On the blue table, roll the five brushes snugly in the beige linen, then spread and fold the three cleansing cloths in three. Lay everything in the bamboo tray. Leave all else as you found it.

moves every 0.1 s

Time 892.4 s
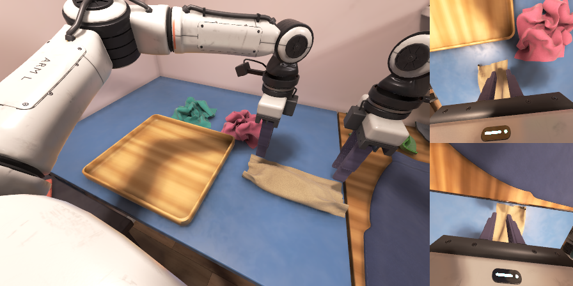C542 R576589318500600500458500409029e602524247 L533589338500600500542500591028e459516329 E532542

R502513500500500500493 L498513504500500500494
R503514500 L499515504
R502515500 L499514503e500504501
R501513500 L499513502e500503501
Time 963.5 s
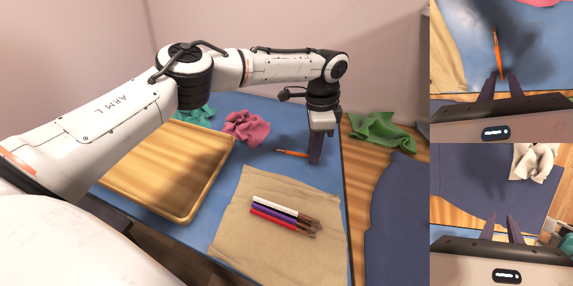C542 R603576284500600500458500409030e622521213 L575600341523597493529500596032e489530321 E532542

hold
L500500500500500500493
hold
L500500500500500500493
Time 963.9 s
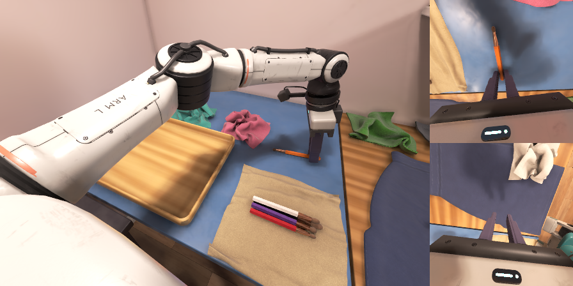C542 R603576284500600500458500409030e622521213 L575600341523597493529500596018e489530321 E532542

hold
L500500500500500500495
hold
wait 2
L500497499
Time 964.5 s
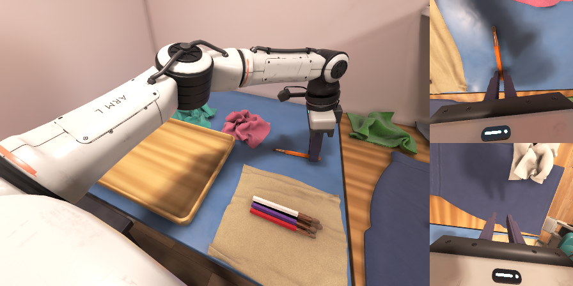C542 R603576284500600500458500409030e622521213 L575600341523597493529500596012e489530321 E532542

L499493498
L498489496500501500500
L496486493
L493486486500502500500
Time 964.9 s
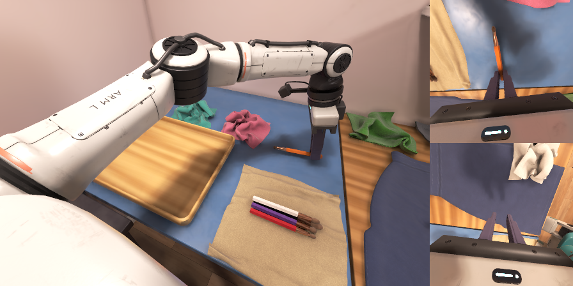C542 R603576284500600500458500409030e622521213 L574595340523597493530500595012e487528321 E532542

L489488479499502500500e483486507
L486489472499502500500e479483507
L483491468499503500500
L482493466499503500500
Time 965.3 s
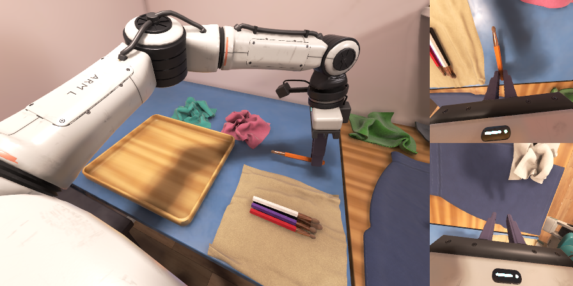C542 R603576284500600500458500409030e622521213 L568591328523597492534499594012e478521325 E532542

L482493465499503501500
L482493464499503501500e485488502
L482494464500503501500e486485500
L482497464500503500500e488489500
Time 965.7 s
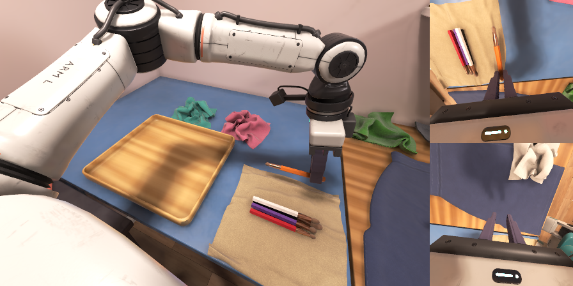C542 R603576284500600500458500409030e622521213 L560588312523597492537499593012e470516326 E532542

L483500464499503500500e490494501
L483502465e492494500
L483504466499502501500e495493499
L484506470
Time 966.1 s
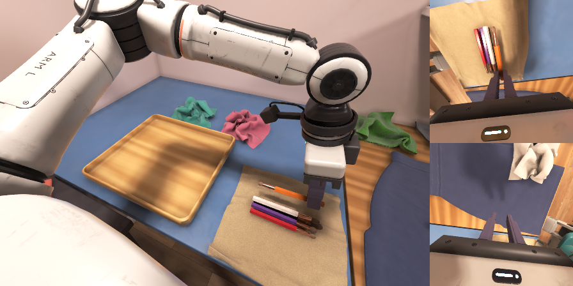C542 R603576284500600500458500409030e622521213 L552589296522597491540500591012e467512326 E532542

L488506475499502500500
L492507483
L495508490
L497507495
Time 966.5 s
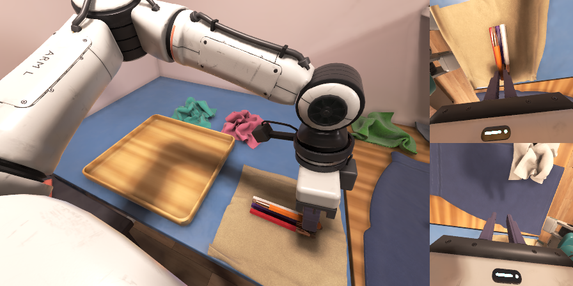C542 R603576284500600500458500409030e622521213 L548592288522597489542500591012e466512326 E532542

L499505498
hold
hold
hold
L500501500
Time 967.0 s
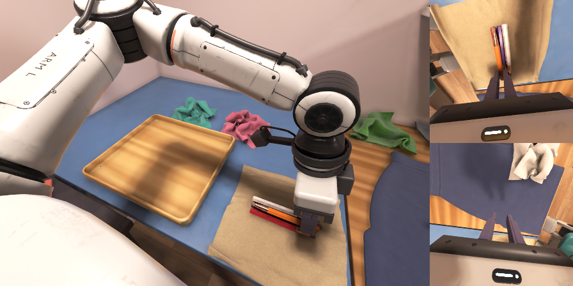C542 R603576284500600500458500409030e622521213 L548593288522597489542500591012e466513326 E532542

L500502500
L500504500
L501505500
L500505501
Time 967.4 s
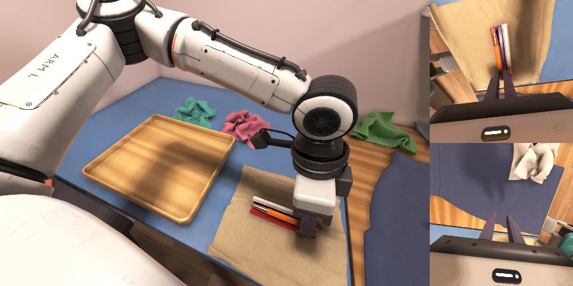C542 R603576284500600500458500409030e622521213 L548595288522597489542501591012e467514326 E532542

L500504501
L500504501501500500500
hold
L500501500
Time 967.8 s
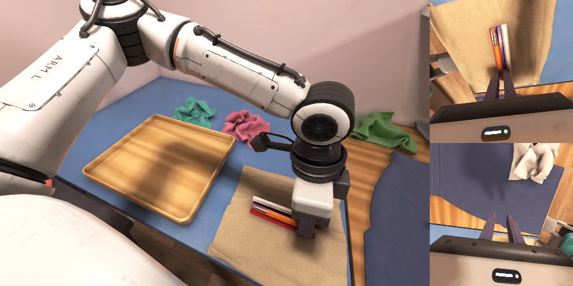C542 R603576284500600500458500409030e622521213 L548596288522597490542500591012e467514326 E532542

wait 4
L500500500500500500506
L500500499
L500500499500500500510
L500500499500500500503
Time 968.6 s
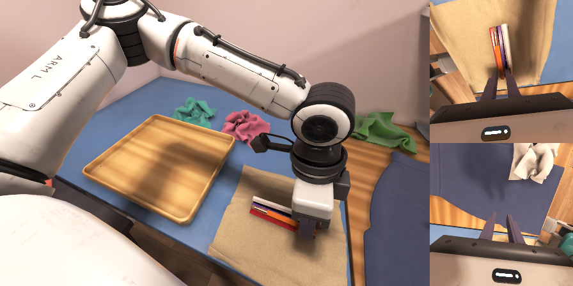C542 R603576284500600500458500409030e622521213 L548596288522597490542500591022e467514326 E532542

L500500500500500500494
hold
hold
hold
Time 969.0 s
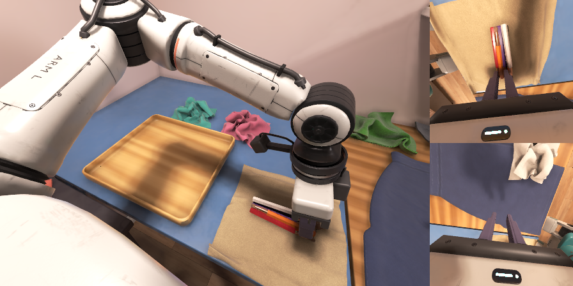C542 R603576284500600500458500409030e622521213 L548596288522597490542500591016e467514326 E532542

hold
hold
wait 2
L499498500
L499496500500500501500
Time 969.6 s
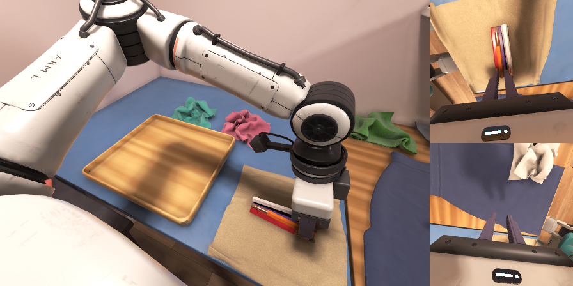C542 R603576284500600500458500409030e622521213 L548596288522597490542500591016e467514326 E532542

L500494500
L500493500501500502500e503492496
L497493502502500503500
L493493504502500504524
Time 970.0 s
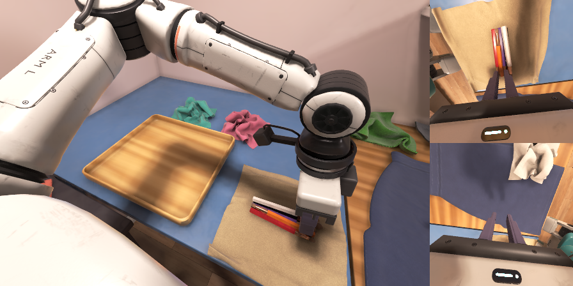C542 R603576284500600500458500409030e622521213 L547593288518598492542500591016e468511325 E532542

L489493509503500507500
L485494512504500509535
L485497512504500509500
L486500512503500508500
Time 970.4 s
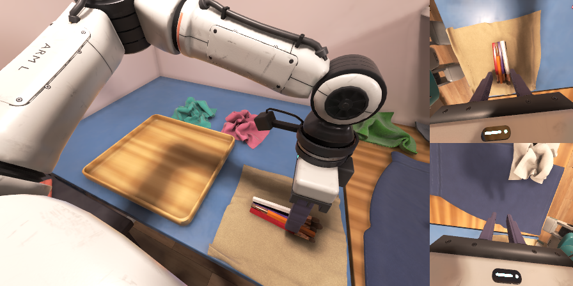C542 R603576284500600500458500409030e622521213 L541591293506600497542500591051e469509324 E532542

L489503509503500506500
L493504506502500504500
L496503503501500503500
L498502502501500502500
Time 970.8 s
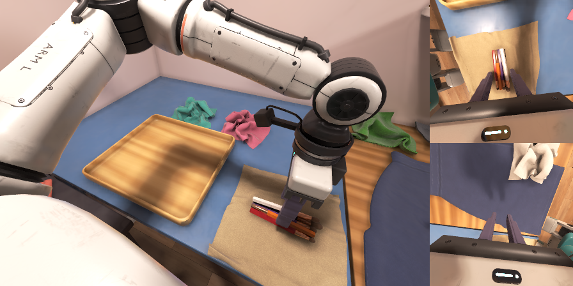C542 R603576284500600500458500409030e622521213 L538592296500600499542501591051e469509323 E532542

hold
hold
L501502500
L501505499500500500504
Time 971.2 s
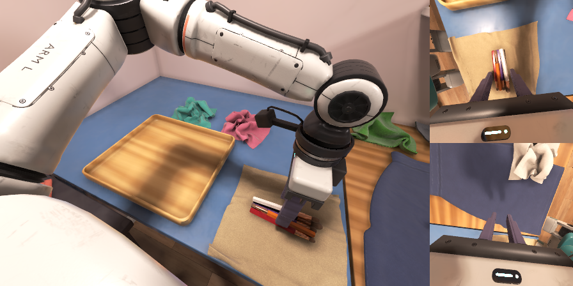C542 R603576284500600500458500409030e622521213 L538593296500600500542500591051e470509323 E532542

L501507499e503500499
L502508499500500500505
L502509499
L501509499
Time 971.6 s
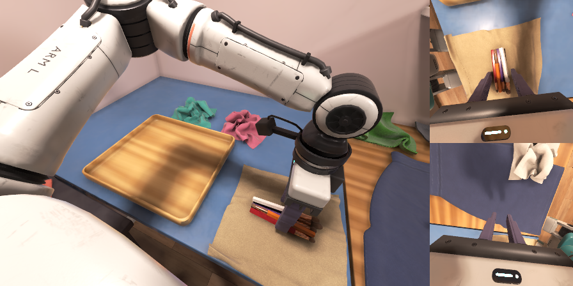C542 R603576284500600500458500409030e622521213 L539597295500600500542500591056e472510323 E532542

L501509499
L501508499
L500506500
L500504501
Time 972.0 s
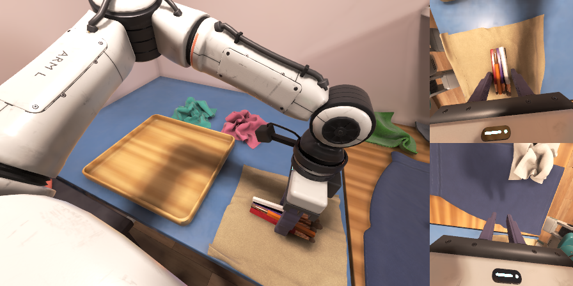C542 R603576284500600500458500409030e622521213 L539600295500600500542500591056e473511323 E532542

L500502500
L500501500
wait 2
L500500500500500500497
hold
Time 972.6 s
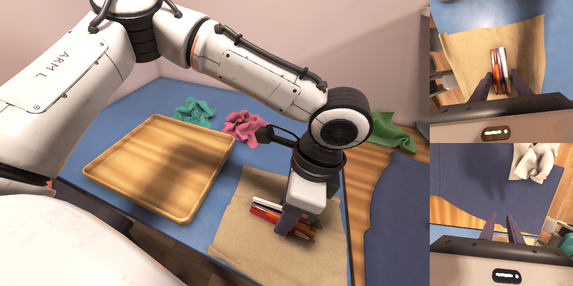C542 R603576284500600500458500409030e622521213 L539600295500600500542500591056e473512323 E532542

hold
hold
L500499500500500500497
hold
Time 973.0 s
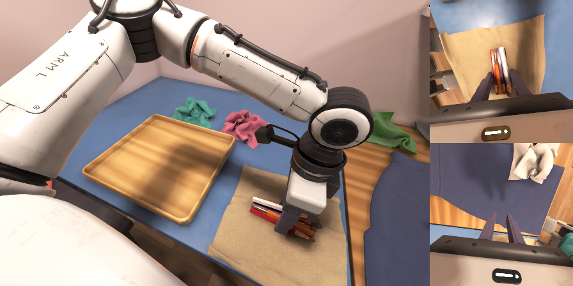C542 R603576284500600500458500409030e622521213 L539600295500600500542500591050e473512323 E532542

L500500501500500500497
hold
L500500500500500500497
hold
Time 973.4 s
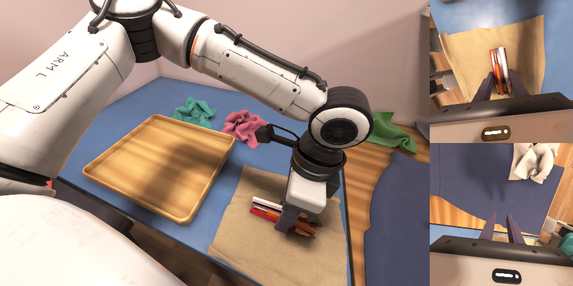C542 R603576284500600500458500409030e622521213 L539600295500600500542500591044e473512323 E532542

L500500500500500500497
hold
hold
hold
